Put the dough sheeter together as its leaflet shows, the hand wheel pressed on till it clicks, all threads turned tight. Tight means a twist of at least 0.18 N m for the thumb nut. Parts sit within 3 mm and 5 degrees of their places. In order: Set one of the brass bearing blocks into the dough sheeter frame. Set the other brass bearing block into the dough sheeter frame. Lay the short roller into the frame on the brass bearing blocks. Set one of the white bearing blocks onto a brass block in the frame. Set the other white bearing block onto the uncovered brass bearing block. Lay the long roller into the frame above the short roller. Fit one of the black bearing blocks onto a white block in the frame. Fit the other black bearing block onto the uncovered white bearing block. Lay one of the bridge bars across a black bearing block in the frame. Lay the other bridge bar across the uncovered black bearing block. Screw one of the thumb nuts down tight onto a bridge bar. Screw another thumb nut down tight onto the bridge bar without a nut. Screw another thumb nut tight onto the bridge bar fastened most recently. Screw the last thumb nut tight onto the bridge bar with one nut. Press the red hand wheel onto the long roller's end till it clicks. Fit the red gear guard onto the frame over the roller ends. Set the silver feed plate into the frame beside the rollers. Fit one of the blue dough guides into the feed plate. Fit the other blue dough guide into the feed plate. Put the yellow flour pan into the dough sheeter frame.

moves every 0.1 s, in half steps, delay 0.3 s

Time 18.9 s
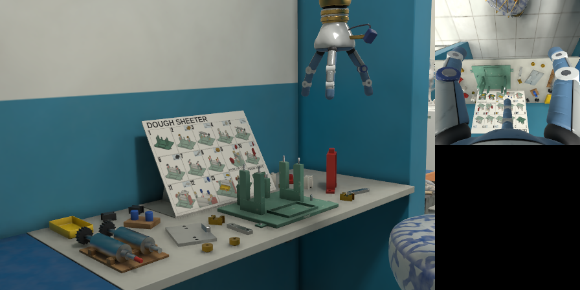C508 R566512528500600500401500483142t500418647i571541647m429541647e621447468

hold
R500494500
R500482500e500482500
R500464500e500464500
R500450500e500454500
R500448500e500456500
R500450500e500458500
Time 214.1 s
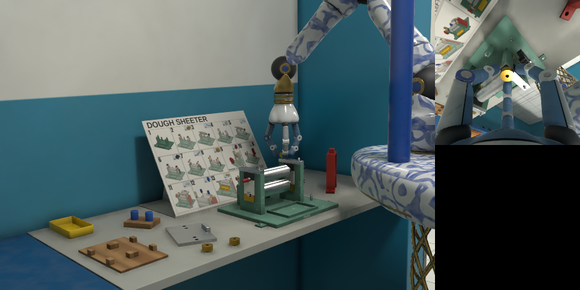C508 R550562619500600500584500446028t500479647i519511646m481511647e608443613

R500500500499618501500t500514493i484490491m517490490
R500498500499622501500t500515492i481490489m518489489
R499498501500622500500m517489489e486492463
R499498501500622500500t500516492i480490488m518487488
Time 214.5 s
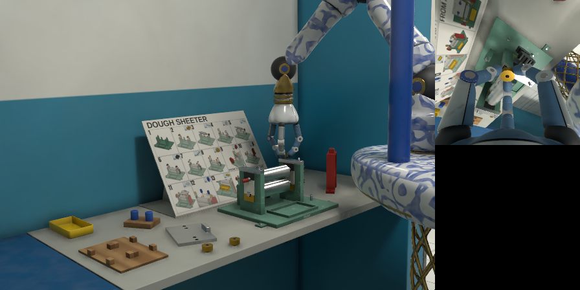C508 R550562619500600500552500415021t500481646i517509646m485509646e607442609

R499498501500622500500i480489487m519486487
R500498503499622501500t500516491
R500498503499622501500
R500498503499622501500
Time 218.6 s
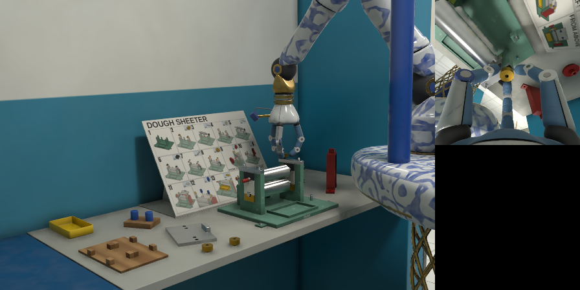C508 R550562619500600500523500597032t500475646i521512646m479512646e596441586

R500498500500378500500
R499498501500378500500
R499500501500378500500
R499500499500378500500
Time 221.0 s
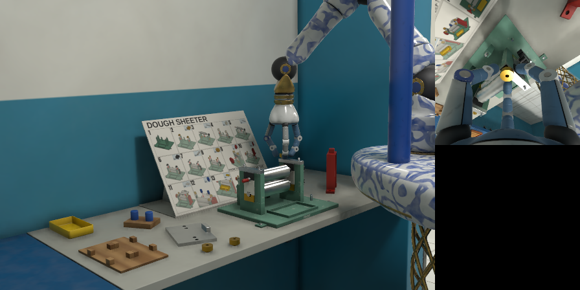C508 R550562619500600500584501446035t500475646i522513647m478513647e609443613

R500498500500514500500i499500500m501500500
R500500500500552500500t500507497i490494495m510494495
R499500501500594500500t500516492i478488487m521488487e484490470
R499500501499616501500t500523488i471484480m528484481
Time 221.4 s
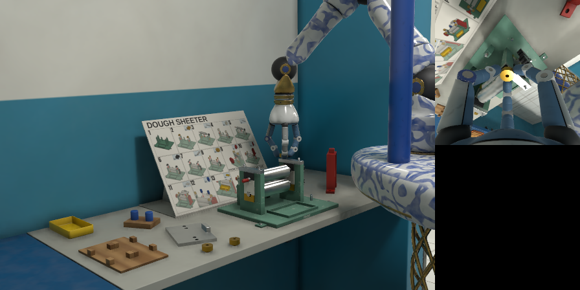C508 R550562619500600500581500442024t500479646i517510647m483510647e609443613

R499498501499622501500m526485482
R501498501500622500500m525486483
R501498501500622500500t500519490i474484482m524487484
R501498501499622501500t500518490i475485483m523488485
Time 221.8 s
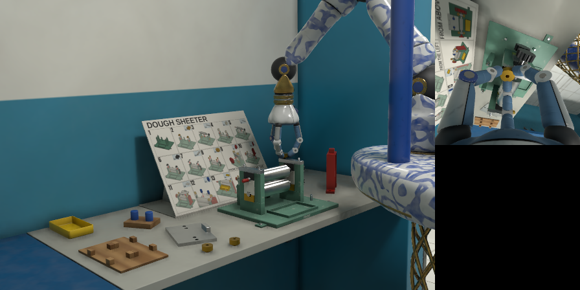C508 R549562619499600500520500402018t500482645i515509646m486508645e606442607

R501498501499620501500t500517491i476485484m522489486
R500498503497622500500i477486485
R500498503499622499500t500516492
R501498501500622500500i477486485m521489487
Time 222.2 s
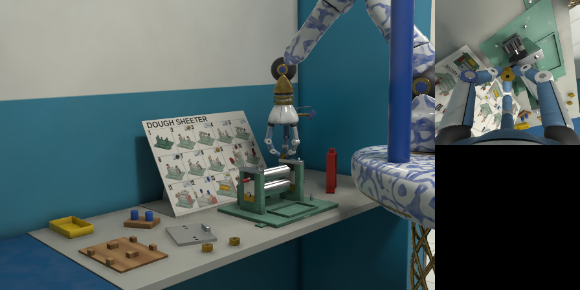C508 R549562619499600500447500415018t500483645i515509646m486508645e603441602

R501498501500622500500
R501498501499622501500e487498468
R501498501499622501500t500515492i478487486m520489488
R501498501500620500500m519490488
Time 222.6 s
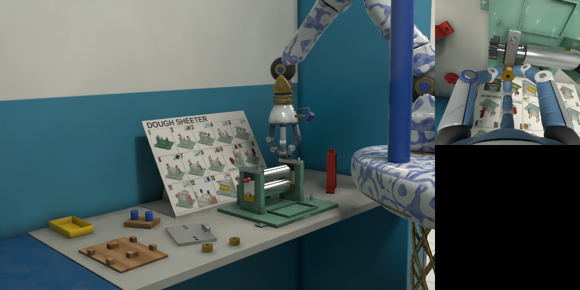C508 R549562619500600500401500486018t500482645i516509646m486508645e601440597

R501498501500622500500
R500498500500620500500
R500498500500620500500
R500498500500622500500
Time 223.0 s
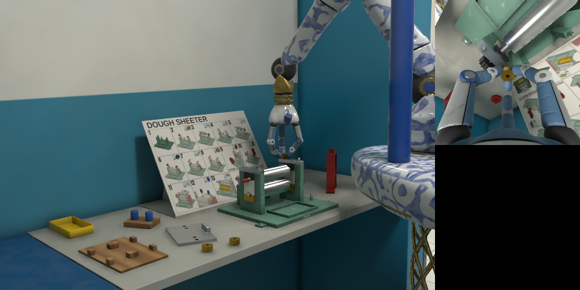C508 R550562619500600500426500567018t500482645i516508646m486508645e598440591

R500498500501622501500t500517492i477487485
R500498500501622501500
R500500500499622501500
R500500500499622501500
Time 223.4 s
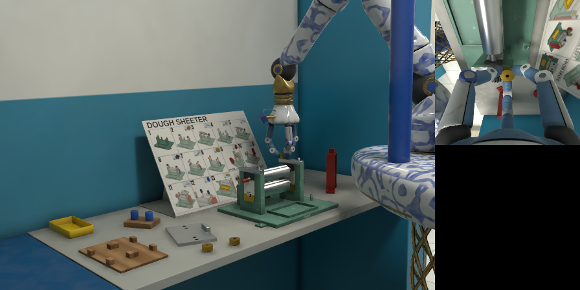C508 R550562619500600500503500600018t500482645i516508646m486508645e596441586

R500498500500622500500
R500498500500620500500t500516492i479488486m519491489e481510462
R500500500500620500500
R500500500500622500500t500515492i480488487m518492489
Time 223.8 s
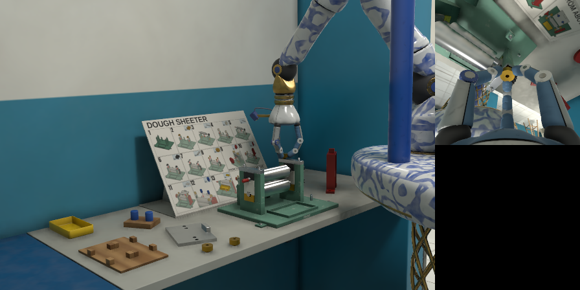C508 R550562619500600500585500552018t500482646i515508646m486508645e593442580

R500500500500614500500t500514493i480488488m518492490
R500498500500574500500
R501498501500528500500t500515493i479487487
hold
